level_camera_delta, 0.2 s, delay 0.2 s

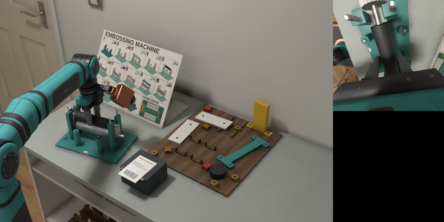R -304 1004 1375, 2 100 -1, 42 0 91, 43. Base. Camera 1117, -2 58 81, 100 3 0

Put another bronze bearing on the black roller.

R500482500501498500500 B500500500
